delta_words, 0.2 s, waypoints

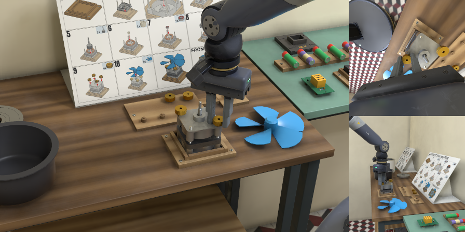R 101 680 994, 1 100 0, -91 1 41, 22. Base. Camera 772, 1 56 83, 100 -1 0

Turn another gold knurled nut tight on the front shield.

R right 0 cw 1 open 9 B499500500
